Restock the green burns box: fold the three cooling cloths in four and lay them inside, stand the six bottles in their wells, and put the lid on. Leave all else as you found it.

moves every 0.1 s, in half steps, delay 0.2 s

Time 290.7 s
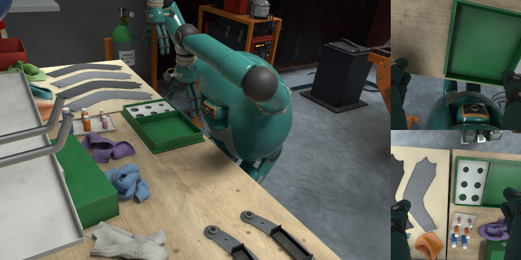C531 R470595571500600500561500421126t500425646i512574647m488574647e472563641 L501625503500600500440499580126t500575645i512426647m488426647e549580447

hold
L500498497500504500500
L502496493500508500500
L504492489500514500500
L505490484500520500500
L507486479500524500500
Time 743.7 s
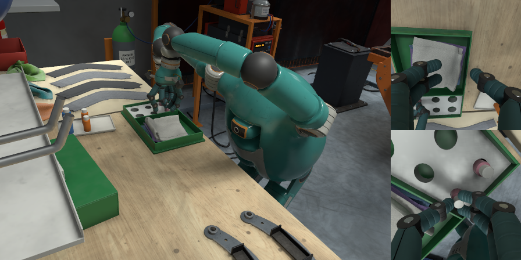C531 R484649552510599503534494594003t500490644i512511646m488509646e481597624 L485626498489599501414491450040t500529645i512472646m488472646e547571449

hold
Rt500505498m500495498
Rt500502499i500498499m500498499
Rt500499500i500501500m500501500
Rt500498500i500502500m500502500
Rt500497500i500503500m500503500
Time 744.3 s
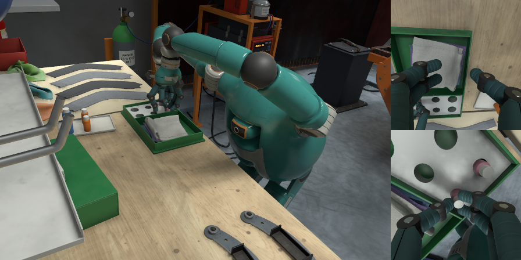C531 R484649552510599503534494594003t500490644i512511646m488510646e481597624 L485626498489599501414491450040t500529645i512472646m488472646e547571449

Rt500496500i500504500m500504500
Rt500494500i500507500m500507500
Rt500494501i500506501m500507501
Ri500503501
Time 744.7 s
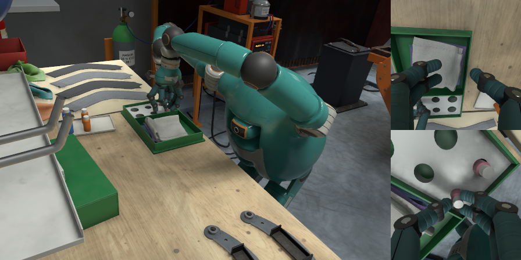C531 R484649552510599503534494594010t500486645i512514646m488513646e481597624 L485626498489599501414491450040t500529645i512472646m488472646e547571449

hold
Rm500501500
Rt500499500
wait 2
R500488500
R500474500
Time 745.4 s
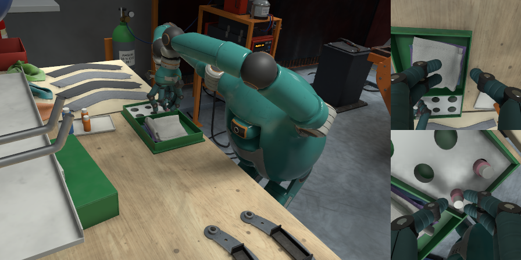C531 R484649552510599503534494594021t500481645i512519647m488519647e481597624 L485626498489599501414491450040t500529645i512472646m488472646e547571449

R490464497
R477460493
R459464486
R442472481500500503500t500498500i500502500m500501500
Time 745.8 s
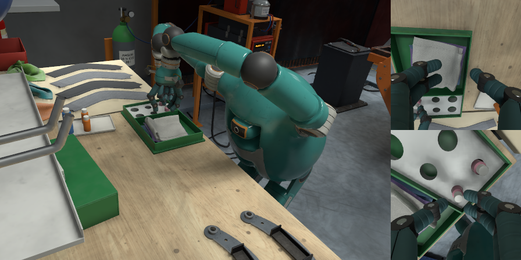C531 R482642551510599503534494594021t500480645i512519647m488519647e479597623 L485626498489599501414491450040t500529645i512472646m488472646e547571449

R437482481
R437490481498500504500t500498500i500503500m500502500
R437496481498500507500m500502500
R437498481499500508500t500498500i500502500m500503500
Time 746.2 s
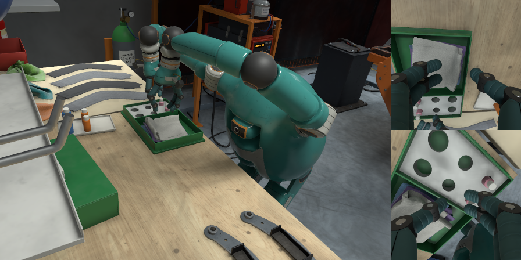C531 R470637547509600502534495594024t500479645i512520647m488519647e474599618 L485626498489599501414491450040t500529645i512472646m488472646e547571449

R434498480m500502500
R433498479499498506500t500497500i500502500m500502500
R430498478498498507500t500498500
R431498480498500507500t500498500i500502500m500502500e480506468
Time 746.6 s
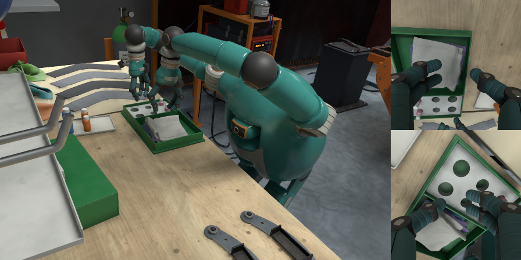C531 R456637543506600501534497594028t500477645i512522647m488522647e469602612 L485626498489599501414491450040t500529645i512472646m488472646e547571449

R433498479499500508500e481502466
R433498479499500508500t500499500
R433502479
R434504480
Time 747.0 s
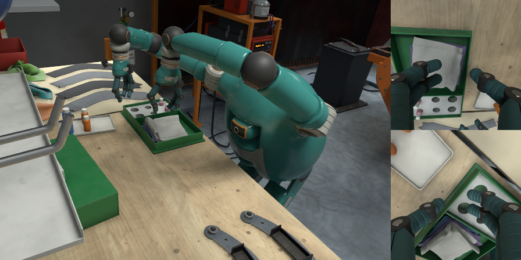C531 R441636538501600500533499594032t500475645i512524647m488524647e464604605 L485626498489599501414491450040t500529645i512472646m488472646e547571449

R434506480e484502459
R434506480e487498460
R436506479e487502457
R436508479e487506454
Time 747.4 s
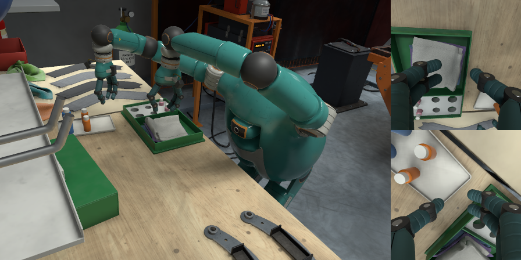C531 R426637533501600500534500594032t500475645i512524647m488524647e460606596 L485626498489599501414491450040t500529645i512472646m488472646e547571449

R440510481e489504453
R447510483500500503500
R457508487
R470502490
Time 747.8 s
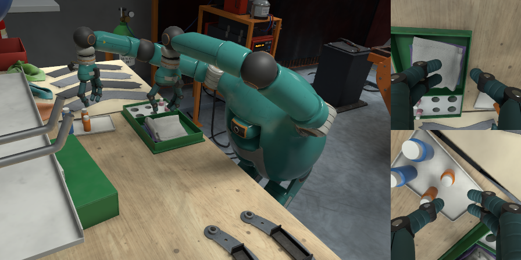C531 R413639529501600500534500594032t500475645i512524647m488524647e457606585 L485626498489599501414491450040t500529645i512472646m488472646e547571449

R485504497
hold
R500500500
hold
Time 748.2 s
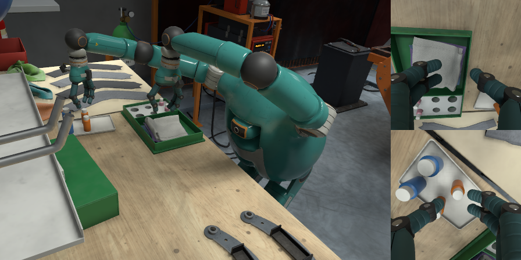C531 R408640527500600499534500594032t500475645i512524647m488524647e456607579 L485626498489599501414491450040t500529645i512472646m488472646e547571449

hold
R500502500
R500506500t500501500
R500512500
R500516500i500499500m500499500
R500518500t500501500
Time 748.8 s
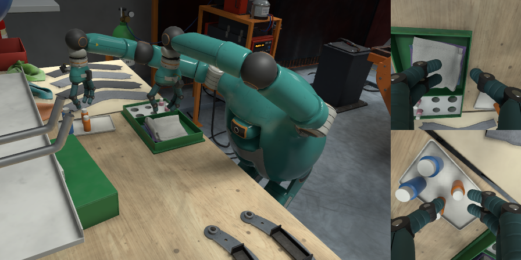C531 R408640527500600499534501594032t500475645i512524647m488524647e456607579 L485626498489599501414491450040t500529645i512472646m488472646e547571449

R500518500
R500516500t500504499i500497499m500497499
R500516500t500501500i500499500m500499500
R500512500503500500500
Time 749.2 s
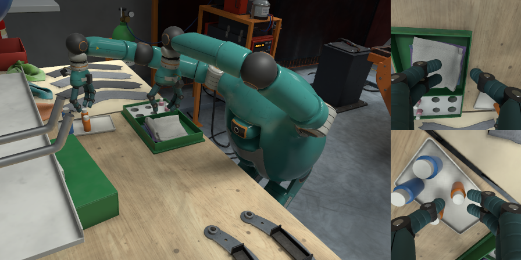C531 R408644527500600500534501594030t500476645i512523647m488523647e456608580 L485626498489599501414491450040t500529645i512472646m488472646e547571449

R500508500
R500504500500500500500
R500502500
hold
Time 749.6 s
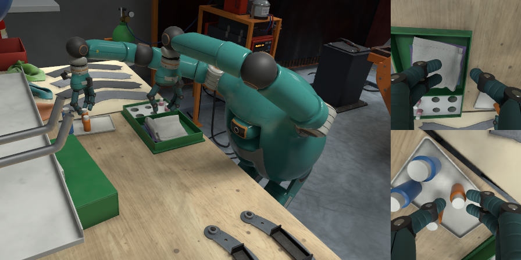C531 R408647527500600501534499594028t500477645i512522647m488522647e456610580 L485626498489599501414491450040t500529645i512472646m488472646e547571449

hold
Rt500501500i500499500m500499500
Rt500505499i500496499m500496499
Rt500501500i500499500m500499500
Rt500504499i500496499m500497499
Rt500501500i500499500m500499500
Rt500504499i500497499m500497499
Rt500499500i500501500m500501500
Rt500502500i500498500m500499500
Rt500501501m500499501
Rt500501500i500499500m500500501
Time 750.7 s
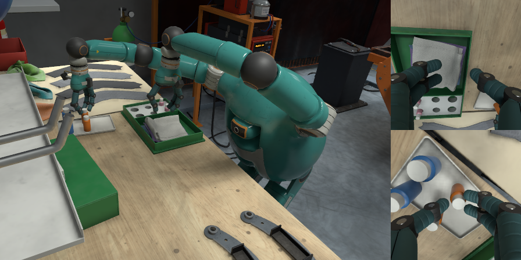C531 R408647527500600500534500594016t500484644i512517646m488518646e456610580 L485626498489599501414491450040t500529645i512472646m488472646e547571449

Rt500504499i500497499m500496499
Rt500501500i500500501m500499500
Rt500503499i500498500m500497499
Rt500501501i500497501m500497501
Rt500501500i500499500m500499500
Rt500504499i500497499m500497499
Rt500507498i500495498m500495498
Rt500504499i500497499m500497499
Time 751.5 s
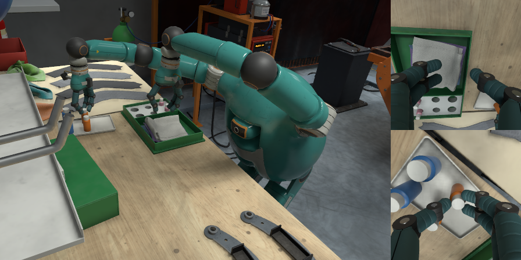C531 R408647527500600500534500594013t500485645i512515647m488515646e456610580 L485626498489599501414491450040t500529645i512472646m488472646e547571449

Rt500502500m500498500
Rt500502499i500497499
Rt500503499i500496499m500497499
hold
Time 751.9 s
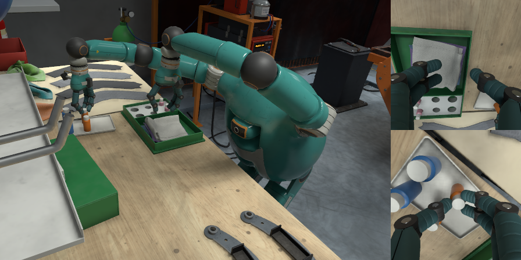C531 R408647527500600500534500594011t500487645i512515646m488514646e456610580 L485626498489599501414491450040t500529645i512472646m488472646e547571449

Rt500504499m500496499
Rt500505498i500496499
hold
Ri500495499m500496499
Rt500505498
hold
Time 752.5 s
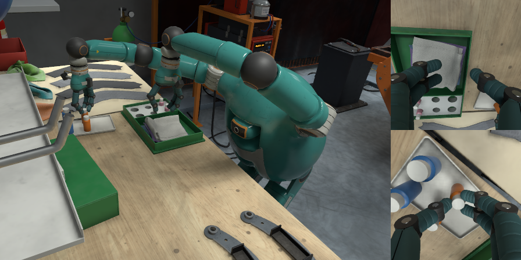C531 R408647527500600500534500594010t500487644i512514646m488514646e456610580 L485626498489599501414491450040t500529645i512472646m488472646e547571449

Rt500506498i500495498
Rm500495498
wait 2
R500490500i500495498
R500478500t500507497
R507466502i500494498
R512462506
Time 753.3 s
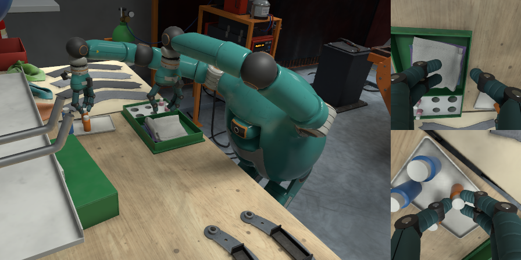C531 R408646527500600500534500594009t500487645i512514646m488513646e456609580 L485626498489599501414491450040t500529645i512472646m488472646e547571449

R527462515e510476525
R542466521e512470539
R548476523
R548486523
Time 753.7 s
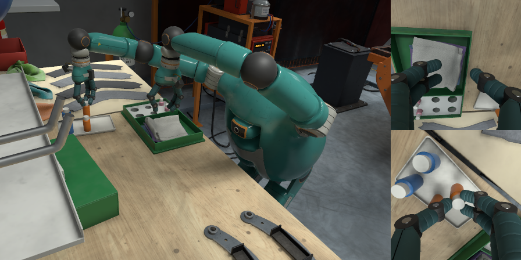C531 R411639528500600500534500594009t500487644i512514646m488513646e457605582 L485626498489599501414491450040t500529645i512472646m488472646e547571449

R550488525
R551492526500500497500
R554494527
R555496526
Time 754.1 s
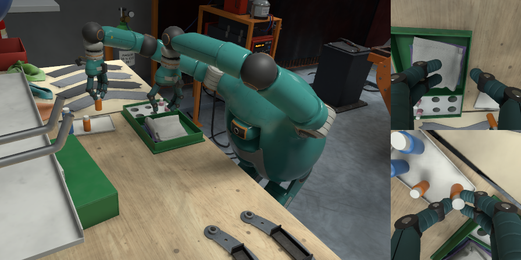C531 R423634535499600500534500594009t500487644i512514646m488513646e461602595 L485626498489599501414491450040t500529645i512472646m488472646e547572449

R554498527
R554498527
R554498527
R554500527500500497500
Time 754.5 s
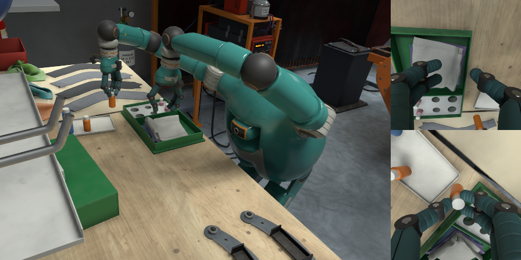C531 R433634540499600501534500594009t500487644i512514646m488513646e464602603 L485626498489599501414491450040t500529645i512472646m488472646e547572449

R555502528
R556502527
R555504528
R554504527
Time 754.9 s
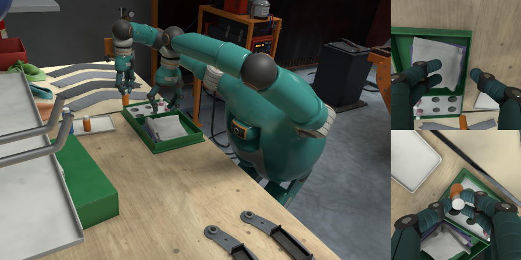C531 R445634546500600501534499594009t500487644i512514646m488513646e470600612 L485626498489599501414491450040t500529645i512472646m488472646e547572449

R550506525
R546508523
R540514519
R533518517
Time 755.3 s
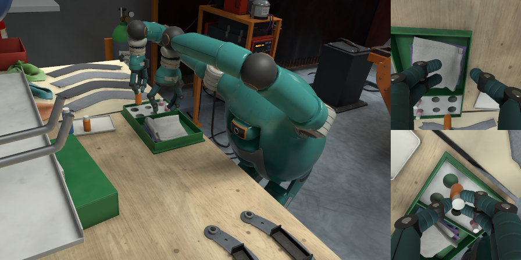C531 R456635552499600501534500594009t500487644i512514646m488513646e477598621 L485626498489599501414491450040t500529645i512472646m488472646e547572449

R523520513
R516520508
R508512504
hold
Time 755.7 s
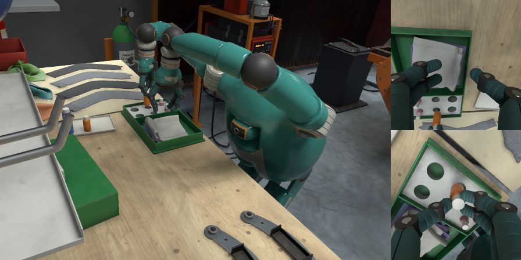C531 R464639556500600501534499594009t500487644i512514646m488513646e483597627 L485626498489599501414491450040t500529645i512472646m488472646e547572449

hold
hold
R497502500
hold
hold
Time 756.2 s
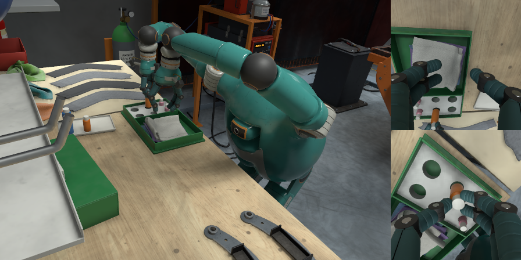C531 R465640557500600501534499594009t500487644i512514646m488513646e483597627 L485626498489599501414491450040t500529645i512472646m488472646e547572449

R500502500
hold
R498504501
R498504501
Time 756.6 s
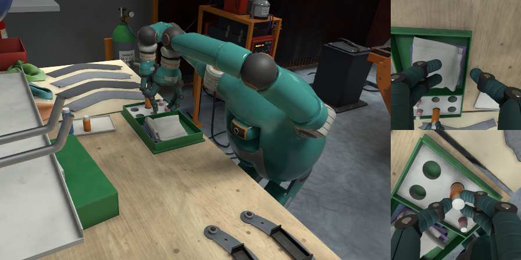C531 R464641557500600501534499594009t500487644i512514646m488513646e483597627 L485626498489599501414491450040t500529645i512472646m488472646e547572449

R500506500
R500506500
R500508500
R500510500
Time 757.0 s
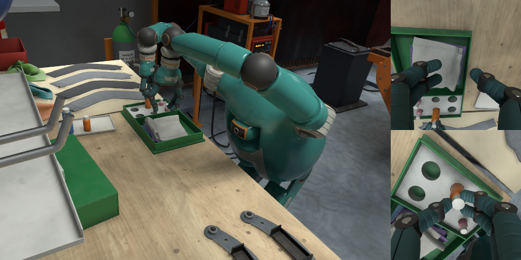C531 R464642557500600501534499594009t500487644i512514646m488513646e484597627 L485626498489599501414491450040t500529645i512472646m488472646e547572449

R500510500
R501510502
R503512500
R500512500
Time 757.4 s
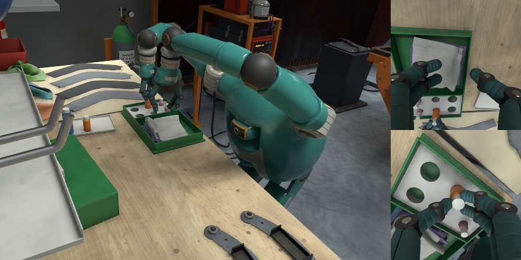C531 R464644557500600501534499594009t500487644i512514646m488513646e484597627 L485626498489599501414491450040t500529645i512472646m488472646e547572449

R500510500
R500510500
R500510500
R500498500
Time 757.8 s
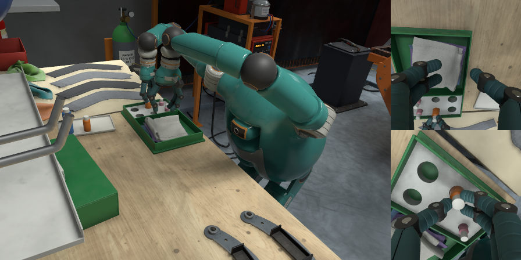C531 R464647557500600501534499594009t500488644i512514646m488513646e484597628 L485626498489599501414491450040t500529645i512472646m488472646e547572449

hold
hold
hold
hold
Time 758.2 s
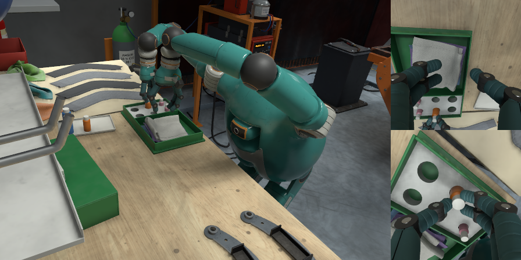C531 R464646557500600501534499594009t500488644i512514646m488513646e484597628 L485626498489599501414491450040t500529645i512472646m488472646e547572449

hold
Rt500504499i500496499m500496499
Rt500501500i500499500m500499500
Rt500499500i500501500m500501500
Rt500498500i500503500m500503500
Rt500497500i500504500m500504500
Rt500494500i500505500m500505500
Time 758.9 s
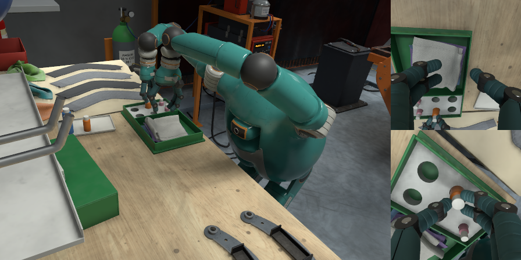C531 R464646557500600501534499594012t500486645i512515646m488515646e484597628 L485626498489599501414491450040t500529645i512472646m488472646e547572449

Rt500494500i500504500m500505500
hold
Rt500497500
Ri500501500
Rt500499501
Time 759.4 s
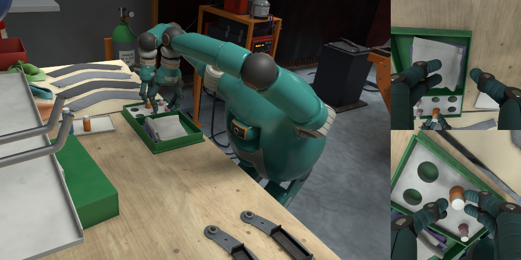C531 R464646557500600501534499594024t500479645i512520646m488520646e484597628 L485626498489599501414491450040t500529645i512472646m488472646e547572449

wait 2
Rm500500501
hold
R500498500e501486502 Le500490500
R500486500
R497476500
R492472493
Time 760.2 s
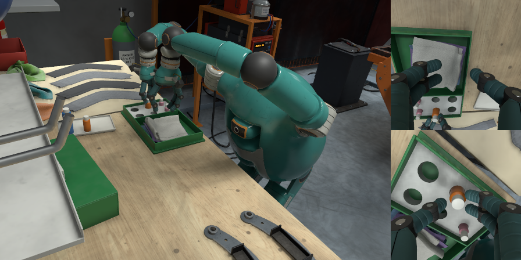C531 R464645557500600501534499594025t500478646i512521647m488521647e484596628 L485625498489599501414491450040t500529645i512472646m488472646e547571449

R479466483
R464470470
R452476461t500499500i500501500m500501500
R449486461
